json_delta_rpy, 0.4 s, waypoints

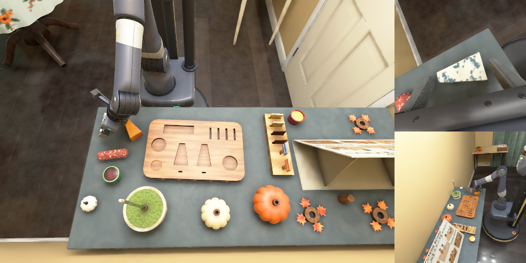R 373 -156 42, -12 -57 -81, -98 22 0, 99. Base. Camera 724 166 734, -41 3 -91, 1 100 2

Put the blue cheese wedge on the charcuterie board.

{"arm": {"position": {"x": -1.1, "y": -5.8, "z": -14.4}, "grip": 0.82}, "base": {"forward": 0.1, "left": -0.1, "turn_left": 0.0}}
